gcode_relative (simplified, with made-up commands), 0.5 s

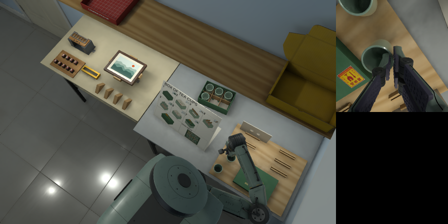R 523 -47 101, -2 0 -100, 52 86 -1, 4. Base. Camera 39 -130 1763, 25 30 -92, 65 -76 -7

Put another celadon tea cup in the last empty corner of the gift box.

G91 G1 X92.0 Y53.0 Z41.4 A3.0 B5.6 C13.7 S0.0
